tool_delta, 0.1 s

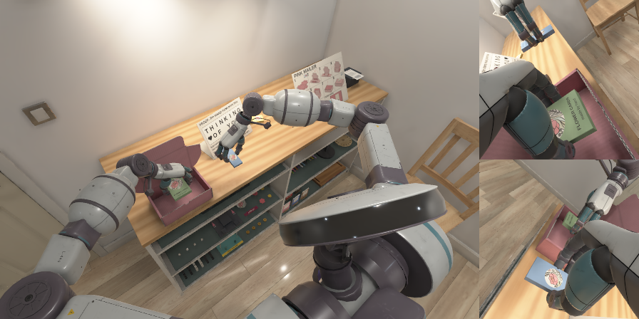R -46 827 749, -5 100 8, -80 1 -60, 38, tips 21 28 153, 30 87 154, 6 87 154. L -273 875 618, -4 99 10, -80 2 -60, 73, tips 20 -10 153, 30 -104 155, 6 -105 154. Base. Camera 1839, -1 75 66, 100 1 0

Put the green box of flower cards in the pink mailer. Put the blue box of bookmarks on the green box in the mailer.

R501501500499499500485t503527493i500482495m500492498 L498500547500499500485t502476498i500514499m500509498 B500500500
